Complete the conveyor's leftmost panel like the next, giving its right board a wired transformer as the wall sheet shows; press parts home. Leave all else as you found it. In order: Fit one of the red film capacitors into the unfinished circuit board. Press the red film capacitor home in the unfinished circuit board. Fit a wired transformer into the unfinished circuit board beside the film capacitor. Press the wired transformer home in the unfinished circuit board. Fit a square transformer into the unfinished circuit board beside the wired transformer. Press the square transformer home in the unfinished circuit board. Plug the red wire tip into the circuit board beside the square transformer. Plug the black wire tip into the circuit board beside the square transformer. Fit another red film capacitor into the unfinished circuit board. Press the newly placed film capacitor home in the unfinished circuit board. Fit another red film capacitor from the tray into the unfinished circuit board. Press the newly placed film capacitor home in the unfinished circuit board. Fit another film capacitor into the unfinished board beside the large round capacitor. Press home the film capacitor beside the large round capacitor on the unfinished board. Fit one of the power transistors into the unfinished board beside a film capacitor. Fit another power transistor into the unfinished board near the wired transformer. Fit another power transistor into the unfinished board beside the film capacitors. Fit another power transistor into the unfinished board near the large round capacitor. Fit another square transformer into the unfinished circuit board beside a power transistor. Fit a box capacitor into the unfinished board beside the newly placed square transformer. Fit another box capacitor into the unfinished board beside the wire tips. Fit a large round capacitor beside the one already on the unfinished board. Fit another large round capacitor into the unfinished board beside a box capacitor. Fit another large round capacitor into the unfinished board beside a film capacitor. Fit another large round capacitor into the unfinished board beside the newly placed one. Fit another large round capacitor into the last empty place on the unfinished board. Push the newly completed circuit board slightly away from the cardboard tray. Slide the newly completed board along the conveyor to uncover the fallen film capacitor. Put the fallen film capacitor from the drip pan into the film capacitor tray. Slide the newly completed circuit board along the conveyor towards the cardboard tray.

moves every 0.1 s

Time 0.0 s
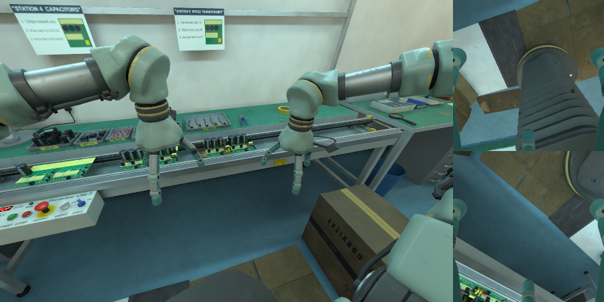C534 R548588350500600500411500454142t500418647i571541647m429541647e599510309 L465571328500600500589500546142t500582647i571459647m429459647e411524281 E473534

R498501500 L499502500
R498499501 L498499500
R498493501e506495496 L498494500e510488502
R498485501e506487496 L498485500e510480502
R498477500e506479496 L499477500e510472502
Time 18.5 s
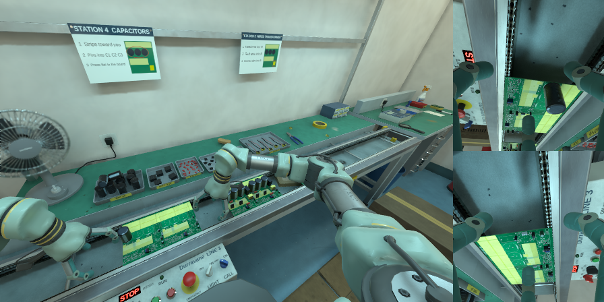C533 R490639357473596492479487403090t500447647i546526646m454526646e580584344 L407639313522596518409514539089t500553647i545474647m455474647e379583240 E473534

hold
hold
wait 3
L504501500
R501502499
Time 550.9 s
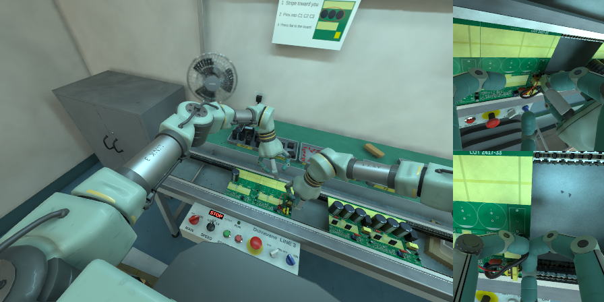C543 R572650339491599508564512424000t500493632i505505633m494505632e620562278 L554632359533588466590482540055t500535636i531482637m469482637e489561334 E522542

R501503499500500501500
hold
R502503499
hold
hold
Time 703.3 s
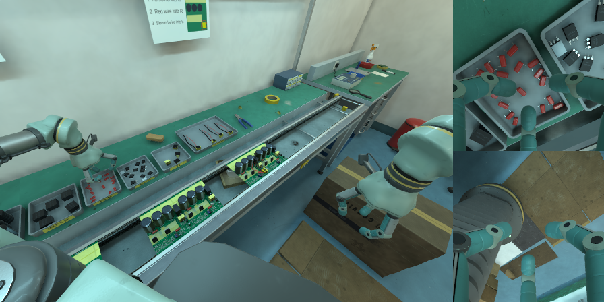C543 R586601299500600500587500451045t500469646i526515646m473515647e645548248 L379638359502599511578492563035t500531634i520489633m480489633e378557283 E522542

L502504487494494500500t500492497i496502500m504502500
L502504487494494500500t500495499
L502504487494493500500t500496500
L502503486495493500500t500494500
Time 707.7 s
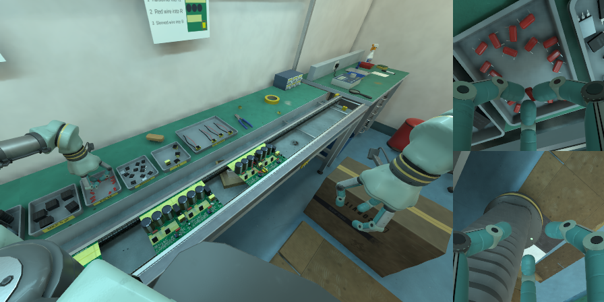C543 R582596301489599504573511433045t500469646i526515646m473515647e646551247 L378641351499600500570500571011t500514632i512493632m488493632e378557282 E522542

R495492505501512507500 L539470492
R496492505501512507500 L550470490499501499500
R496493504500512507500 L555472490499502499500
R496493504500512507500 L558476490498506497500
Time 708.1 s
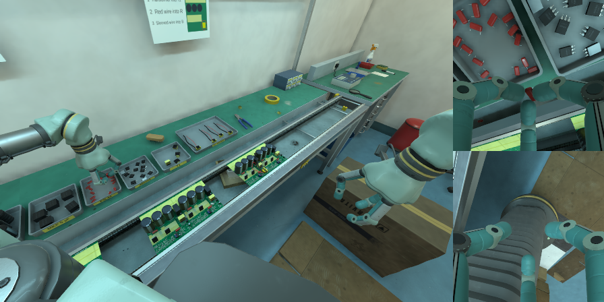C543 R579593303482598507560517422045t500469646i526515646m473515647e646552247 L395630348500600500572500570011t500514632i512493632m488493632e377556281 E522542

R495493505500512507500 L559479490497510494500
R495493505500512507500 L559481490497513492500
R495493505500512507500 L560482489497513491500
R495493504499512507500 L560482489497513492500
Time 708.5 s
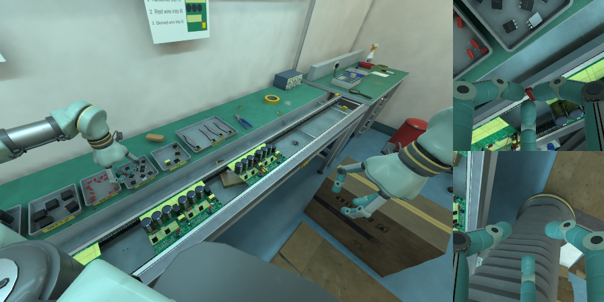C543 R577589305475596511546521414045t500469646i526515646m473515647e646554247 L416622345509600497581494558011t500514632i512493632m488493632e379556285 E522542

R495493504499511508500 L560482489497513492500
R495493504499511508500 L560481490498513492500
R496493505499511508500 L560482489498513491500
R496492505498512508500 L560481489499513491500
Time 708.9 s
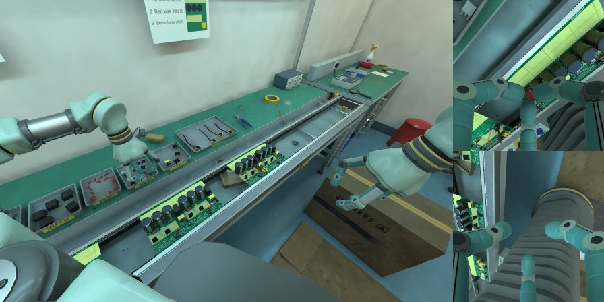C543 R574586306469594513533523408045t500469646i526515646m473515647e646556247 L435616341517598493588488546011t500514632i512493632m488493632e383556293 E522542

R495493504498511508500 L560482489499513491500
R495493504498511508500 L561482490499513491500
R495493504498511508500 L560482489499512491500
R495493504497511508500 L560482489500512490500
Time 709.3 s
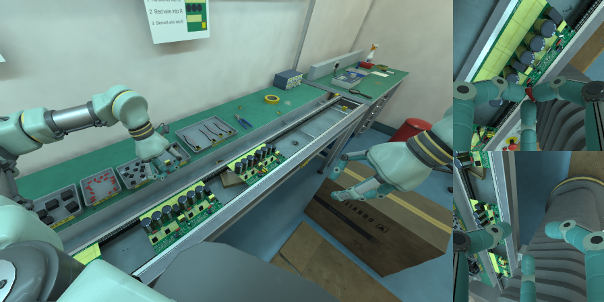C543 R571583308462591516516523404045t500469646i526515646m473515647e646558247 L456609338526596489593478531011t500514632i512493632m488493632e390555304 E522542

R495493504497511508500 L560482489501512490500
R495492504497511508500e484495532 L560482489501512490500e511490513
R495493504497510508500e483500533 L560482489501512491500e512487513
R495493504497510509500 L559482489501512491500
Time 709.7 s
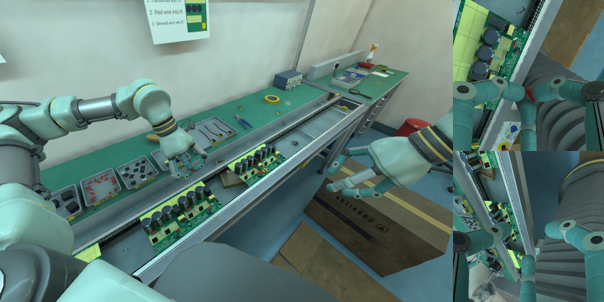C543 R568579309455587518499520402045t500469646i526515646m473515647e645560248 L481601333537592485593465514011t500514632i512493632m488493632e400552315 E522542

R495494504497510509500 L559484489501512490500
R495492504497511509500 L559482489502512490500
R495492504496510509500 L559482489503512490500
R495493503496510509500 L559482489503511490500
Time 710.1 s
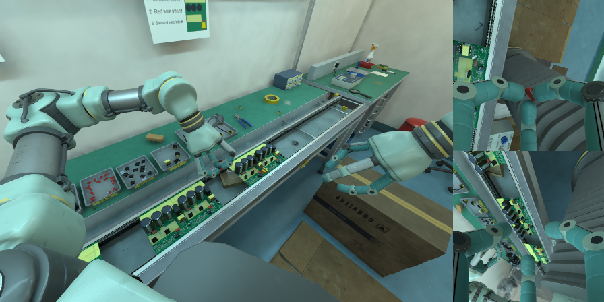C543 R565576311448583521483514402045t500469646i526515646m473515647e644563249 L502594330545587481589454498011t500514632i512493632m488493632e413550325 E522542

R495493503496510509500 L559482489503511490500
R495493503496510509500 L558483489503511490500
R495493504495509509500 L558483489504511489500
R495494504495509509500 L558483489504510489500
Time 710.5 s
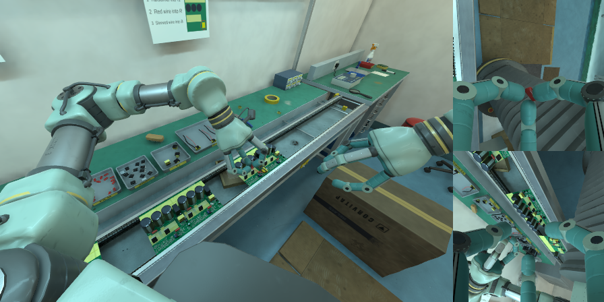C543 R562572313442578523470506405045t500469646i526515646m473515647e643566250 L523587326554581478580443484011t500514632i512493632m488493632e429550333 E522542

R493498504495509508500 L558484489504510489500e514503505
R490504504497506506500 L558490488504509490500
R488511505 L554499487503507492500i497503498m503503498
R490512505 L543510487502504495500
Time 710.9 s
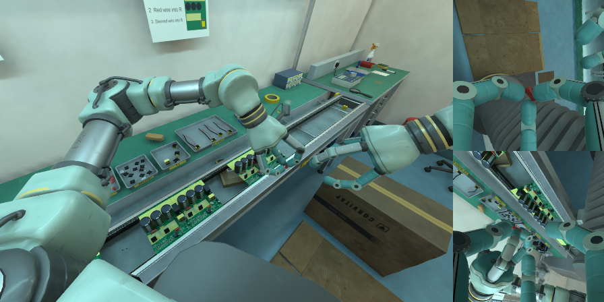C543 R558572315439575525463500407045t500469646i526515646m473515647e641568253 L544582322560576476571435473011t500514632i512493632m489493632e446548338 E522542

R492512503 L529517490
R496508501 L515515494
hold
hold
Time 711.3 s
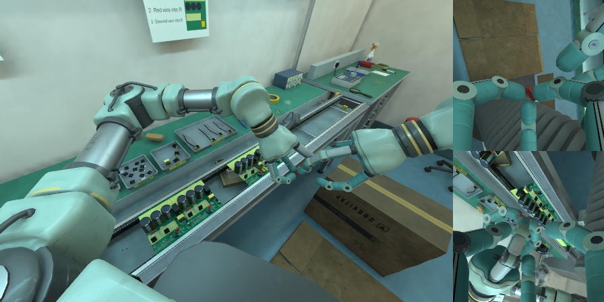C543 R556575315439575525463500407045t500469646i526515646m473515647e640570254 L549587320561576476570434472011t500514632i512494632m489493632e452551339 E522542

hold
hold
B499500501
B494499509
L501501498 B483496523
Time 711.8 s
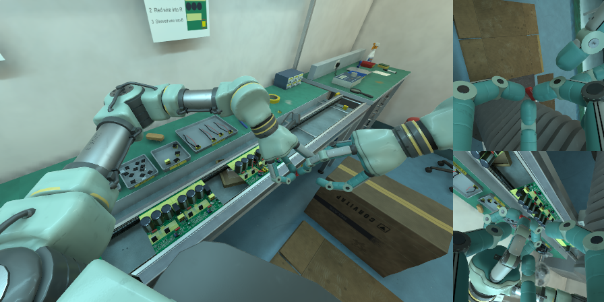C543 R556575315438575524463500407045t500469646i526515646m473515647e640570253 L549587320561576476570434472011t500514632i512494632m489493632e452552338 E522542

B470491540
R497500495500500500500 B458486554
R496500498 B448480569
B440475578
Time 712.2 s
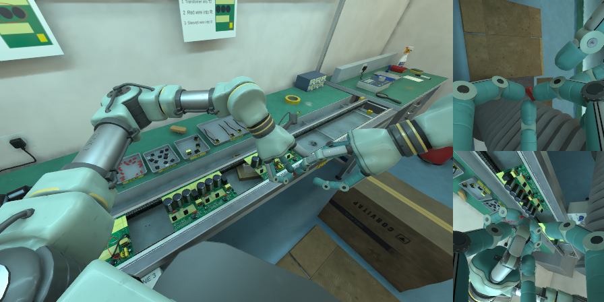C542 R553575317438575524463500407045t500469646i526515646m473515647e636571258 L547587321561576476570435472011t500514632i512494632m489493632e447553341 E522542

B440476579
B447482572
B457487561
B467491549
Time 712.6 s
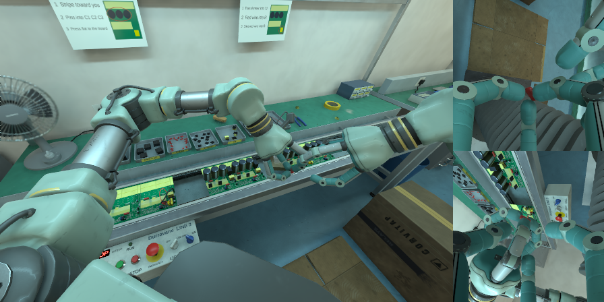C541 R554575321439575525463501407045t500469646i526515646m473515647e637571266 L547587326561576476570434472011t500514632i512494632m489493632e449555347 E522542

B478494535
B489497518
B498502510
B500511518
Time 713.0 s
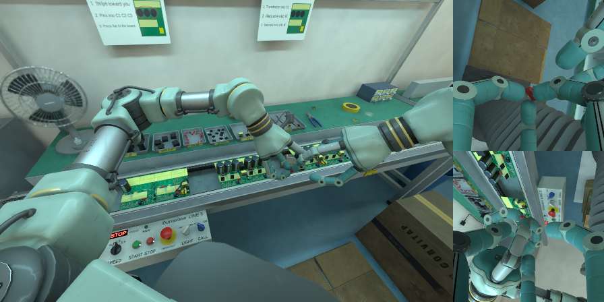C542 R554576322438575525463500407045t500469646i526515646m473515647e635571265 L547588326561576476570435472011t500514632i512494632m489493632e447555345 E522542

B498520535
R495501501500500500500 B495527551
B494532562
R495497494 B494535565
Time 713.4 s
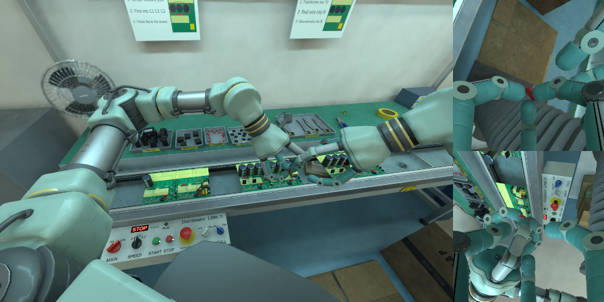C543 R552576318439575524463499407045t500469646i526515646m473515647e636570257 L545588322561575475570434473011t500514632i512494632m489493632e447553337 E522542

B494535564
B494530556
B495522544
L507502497 B497513527
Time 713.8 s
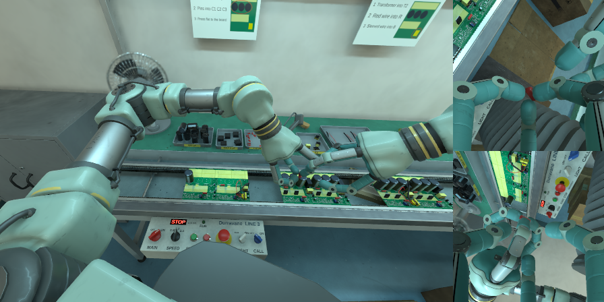C543 R557574313439575525463501407045t500469646i526515646m473515647e643570251 L551586318561575476570434472011t500514632i512494632m489493632e455550338 E522542

hold
B500501503
B500501502
B500503504
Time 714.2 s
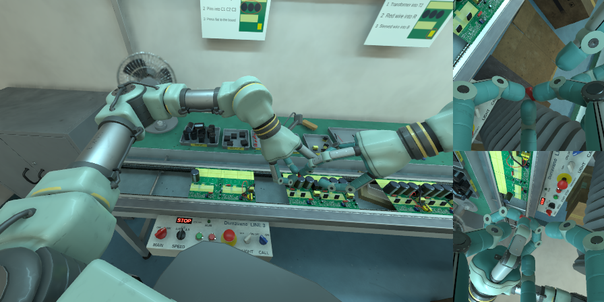C543 R557575314438575525463500407045t500469646i526515646m473515647e641570251 L550587319561575476570434472011t500514632i512494632m489493632e454551337 E522542

B500504506
B500505508
B499505510
B499506511
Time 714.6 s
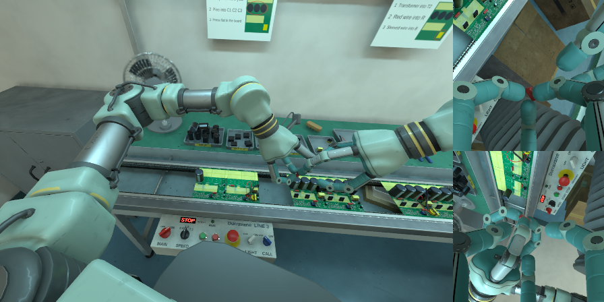C543 R556574314438575525463500407045t500469646i526515646m473515647e641570253 L549586319561575476570434472011t500514632i512494632m489493632e452551337 E522542

B499506513
B499507514
B499508515
B499509515
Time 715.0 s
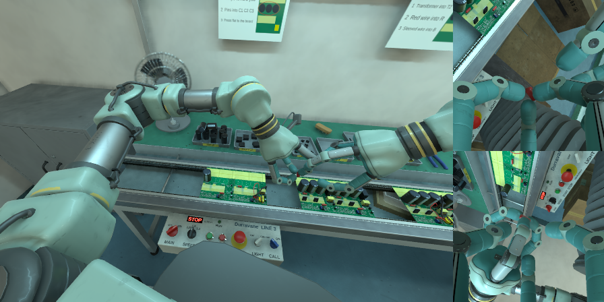C543 R556575314438575525463500407045t500469646i526515646m473515647e641570252 L549586319561576476570434472011t500514632i512494632m489493632e453551338 E522542

B499509516
B499509517
B499509518
B498509518
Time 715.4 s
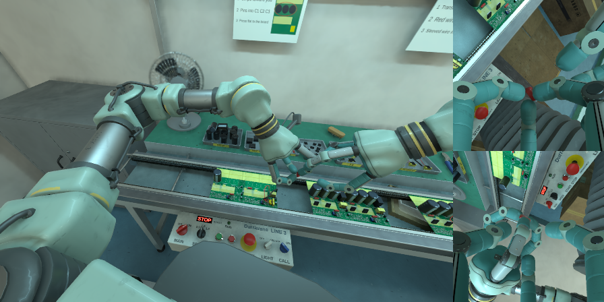C543 R556575314438575525463500407045t500469646i526515646m473515647e641570252 L549586319561575476570434472011t500514632i512494632m489493632e453551337 E522542

B498510518
B499510518
B499509518
B499509518
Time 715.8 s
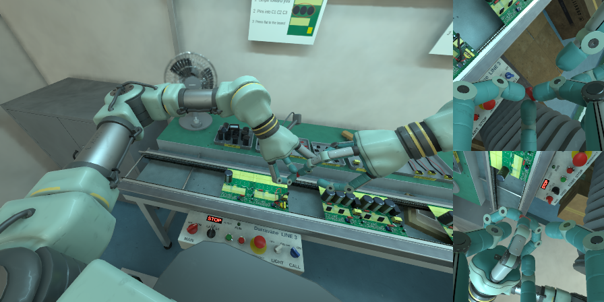C543 R556575314438575525463500407045t500469646i526515646m473515647e641570252 L549586319561575476570434472011t500514632i512494632m489493632e453551338 E522542

B498509517
B499509516
B499508515
B499507514
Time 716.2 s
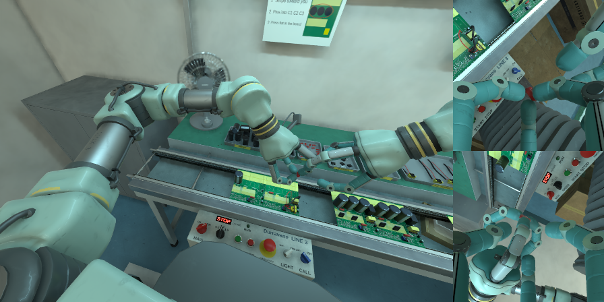C543 R556575314438575525463500407045t500469646i526515646m473515647e641570252 L550586319561575476570434472011t500514632i512494632m489493632e453551338 E522542

B499507513
B499507512
B499506511
B499504509
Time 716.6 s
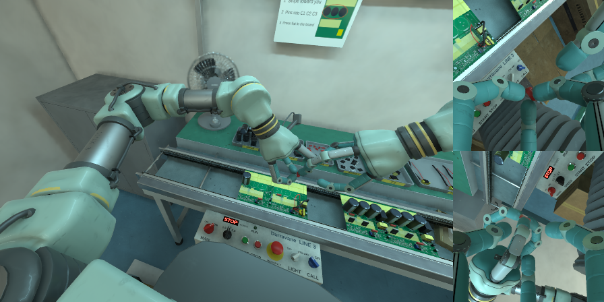C543 R556575314438575525463500407045t500469646i526515646m473515647e641570252 L550586319561575476570434472011t500514632i512494632m489493632e452551337 E522542

B500503507
Lm502503497 B500503505
B500502504
hold
